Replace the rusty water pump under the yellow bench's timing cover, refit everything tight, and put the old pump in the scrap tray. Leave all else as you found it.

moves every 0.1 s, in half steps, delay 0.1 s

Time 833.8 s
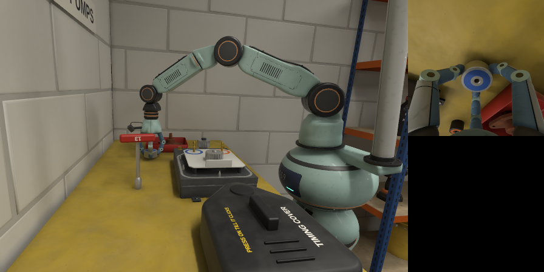C512 R448569488500600500482500598048t500469645i529518646m473515645e523465472

R502396501
R501384498
R506382495
R527398478t500535482i457472468m542477471
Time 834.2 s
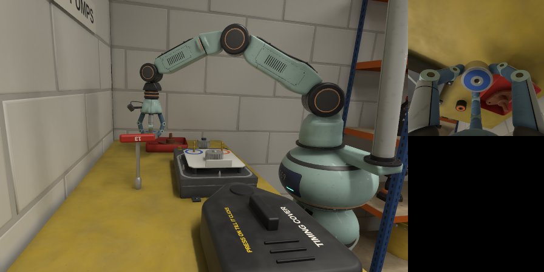C512 R448544487500600500482500598048t500469645i529518646m473515645e529454471

R552422456
R573454436
R588484425
R592498422
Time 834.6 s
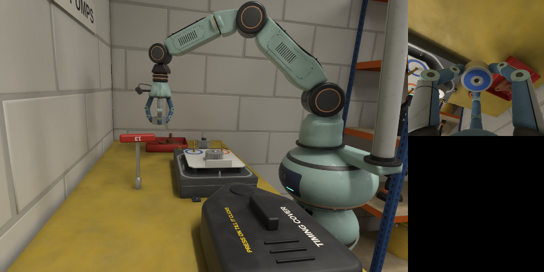C512 R463534475500600501482499598048t500469645i530517646m474516645e542436464

R593498421
R592498422
R592500422
R587506426
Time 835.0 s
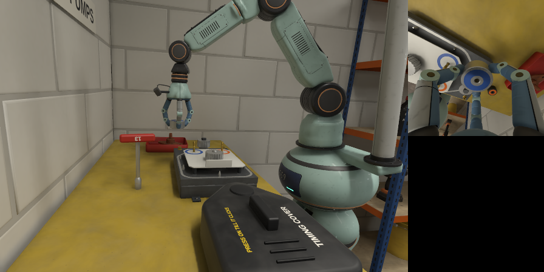C512 R483534458500600501482499598048t500469645i530517646m474516645e557425456

R579516435
R550530459
R519538484
R503528495
